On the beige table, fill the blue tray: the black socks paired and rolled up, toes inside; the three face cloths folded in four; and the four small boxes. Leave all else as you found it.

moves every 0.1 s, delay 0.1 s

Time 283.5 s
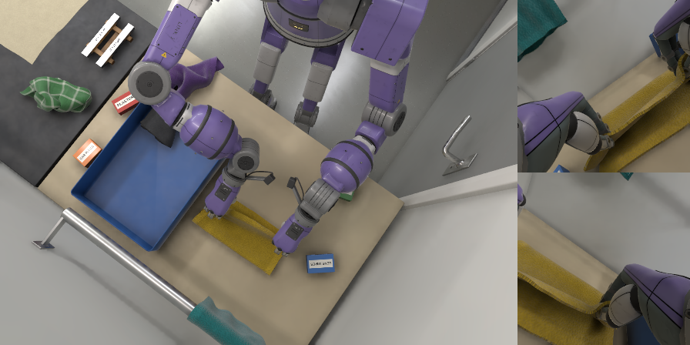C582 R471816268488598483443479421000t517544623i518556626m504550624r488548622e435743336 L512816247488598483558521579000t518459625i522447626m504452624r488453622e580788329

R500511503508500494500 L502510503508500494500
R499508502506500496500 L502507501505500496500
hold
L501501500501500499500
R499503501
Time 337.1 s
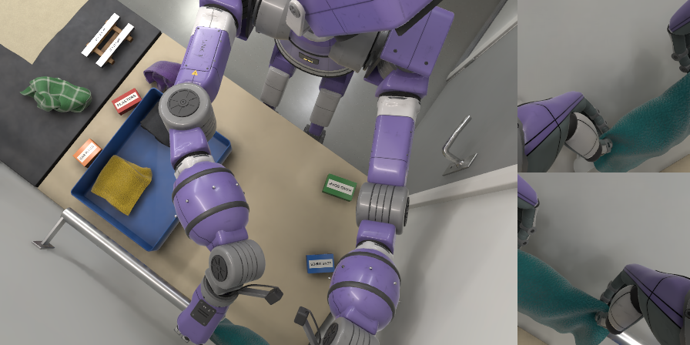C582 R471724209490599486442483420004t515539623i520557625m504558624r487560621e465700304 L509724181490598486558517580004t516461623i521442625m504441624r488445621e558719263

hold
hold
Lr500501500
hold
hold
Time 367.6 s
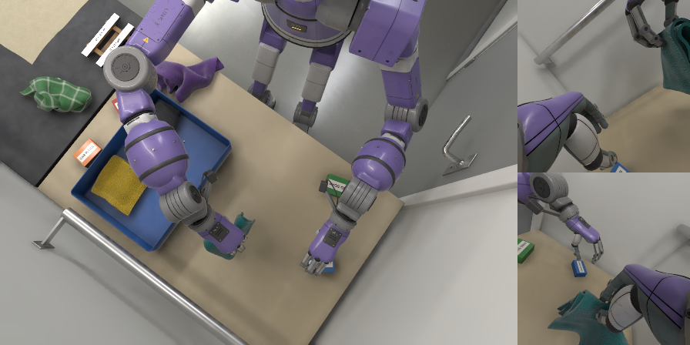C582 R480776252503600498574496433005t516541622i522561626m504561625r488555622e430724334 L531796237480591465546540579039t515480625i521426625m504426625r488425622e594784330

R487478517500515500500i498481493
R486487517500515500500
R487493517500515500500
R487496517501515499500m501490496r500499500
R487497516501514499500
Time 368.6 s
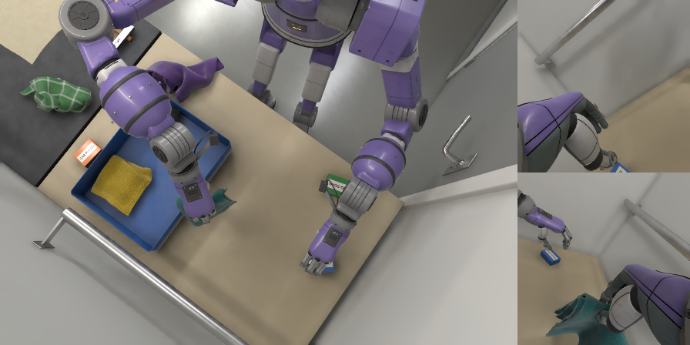C582 R466767269501600496530496405004t513541622i520560626m504561625r488555622e412708353 L531796237480591465546540579039t515480625i521426625m504426625r488425622e594784330

R487499516500515500500m500489496
R487499516500515500500r500499499
R486499516500515500500t505525488
R486500516500515500500i497482492m501489495r500498500
R487501516501515500500t505526488
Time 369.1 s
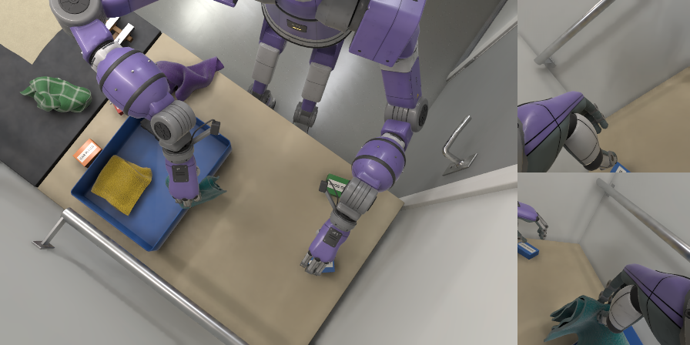C582 R459766278500600496502496400004t513541622i523559626m503560626r488554622e408708361 L531796237480591465546540579039t515480625i521426625m504426625r488425622e594784330

R487502516501515500500r500499500
R486502515500515501500e496498509
R486503516500515501500e496498509
R486503516501515500500e496498509
R486504516501515500500
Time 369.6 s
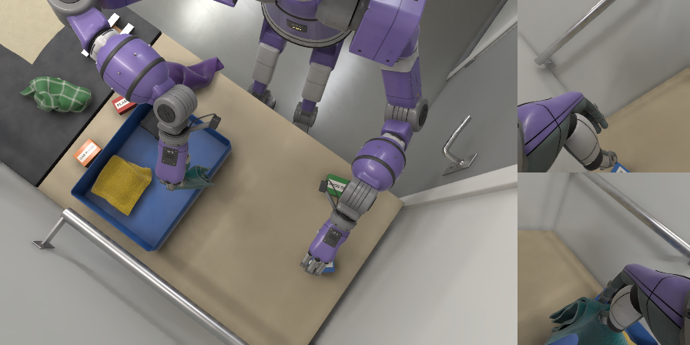C582 R450767288499600496470496405003t511541622i522559626m504561626r488554622e405708366 L531796237480591465546540579039t515480625i521426625m504426625r488425622e594784330

R486503515500514500500
R486505516500515500500
R486509515501515500500
R489520512502512500500
R493530509502508499500
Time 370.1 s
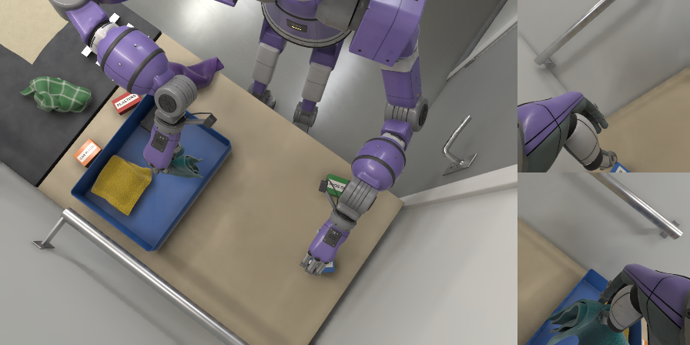C582 R443771296498600497446497416003t511542622i522558625m504561626r488554622e403710370 L531796237480591465546540579039t515480625i521426625m504426625r488425622e594784330

R497535505501504499500e500514496
R500536502501502499500e502514493
R501528500e502512494
R501518500501500500500
R501510501
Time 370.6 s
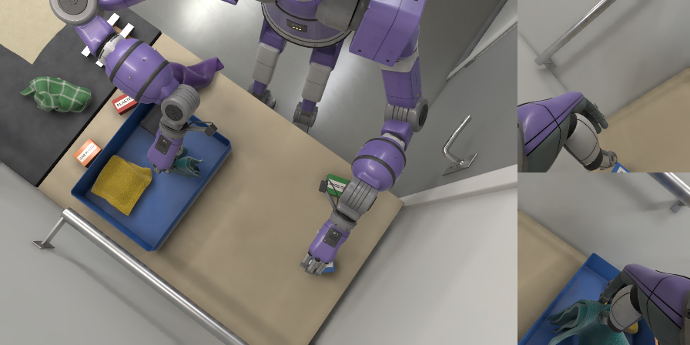C582 R442788298500600500441500419003t510542622i522558625m504561626r488554622e403717368 L531795237480591465546540579039t515480625i521426625m504426625r488425622e594784330

hold
hold
hold
hold
hold
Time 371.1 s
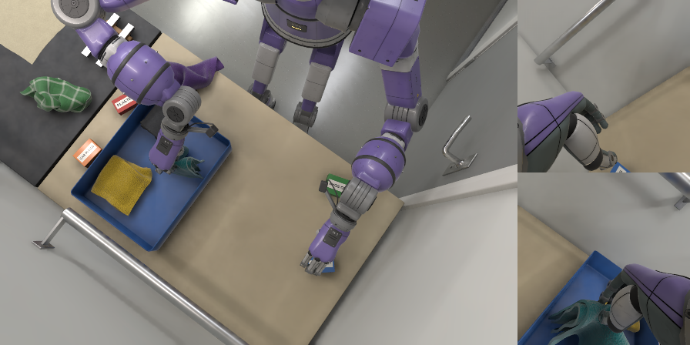C582 R442789298499600500441500419003t510542622i522558625m504561626r488554622e404718368 L531796237480591465546540579039t515480625i521426625m504426625r488425622e594784330

hold
hold
hold
hold
hold
R497504496501500499500
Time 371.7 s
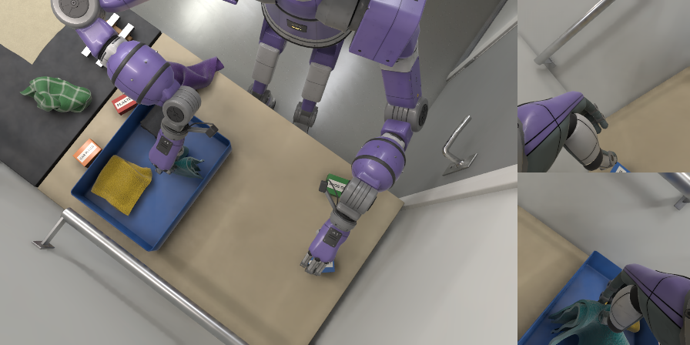C582 R442789298500600500441500419003t510542622i522558625m504561626r488554622e404718368 L531796237480591465546540579039t515480625i521426625m504426625r488425622e594784330

R495508491502500498500
R493512487503500497500
R492513485504500496500
R490513483504500497500
R489510482504500498500
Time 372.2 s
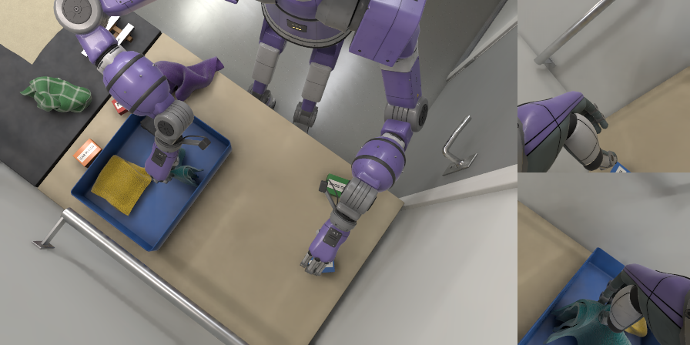C582 R439795293504600506441507419003t510541622i522558625m504561626r488554622e405720366 L531796237480591465546540579039t515480625i521426625m504426625r488425622e594784330

R488508481503500498500
R488507481502500498500e506500488
R488508481
R488508481501500499500
R489509482
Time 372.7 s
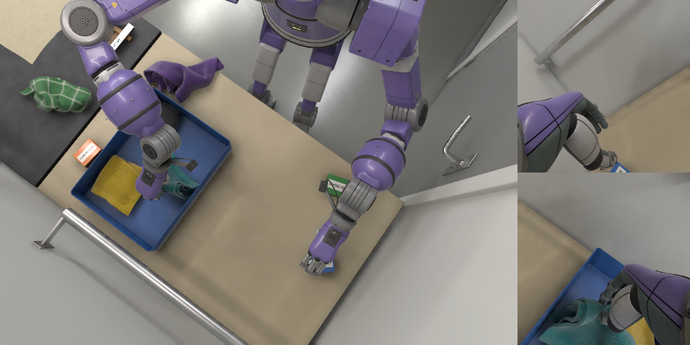C582 R432799282507599510442513420003t510541622i522558625m504561626r488554622e408721360 L531796237480591465546540579039t515480625i521426625m504426625r488425622e594784330

R489510482
R489511483
R489512484
R490513484498500501500
R491515485497501502500
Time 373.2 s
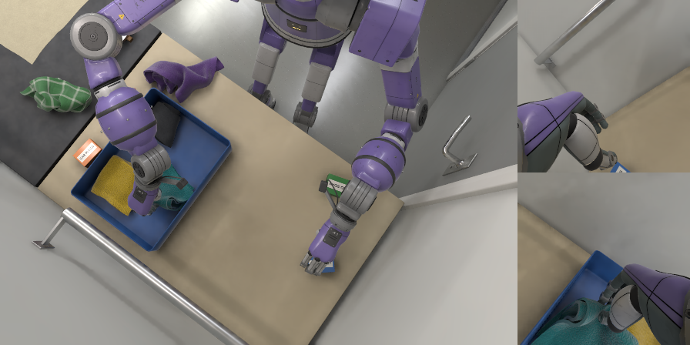C582 R427805274508599511442514420003t510541622i522558625m504561626r488554622e411725354 L531796237480591465546540579039t515480625i521426625m504426625r488425622e594784330

R491516485497500503500e509508490
R492515486496500503500e508508491
R492516487495500503500e508511492
R493518489495500504500e507513494
R494513491495500504500
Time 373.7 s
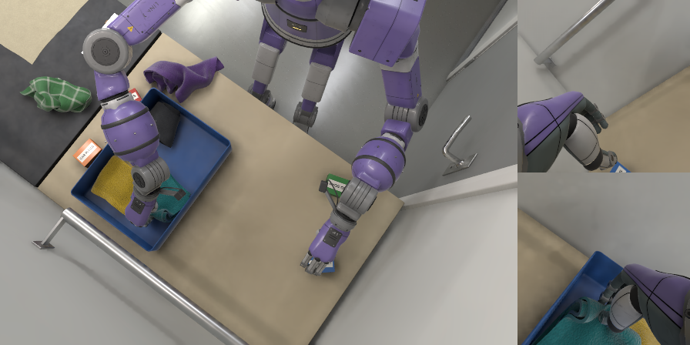C582 R422813266504600505441507419003t510541622i522558625m504561626r488554622e416730349 L531796237480592465546540579039t515480625i521426625m504426625r488425622e594784330

R496510494496500502500
hold
R499501499m500488495
hold
hold
R498501497
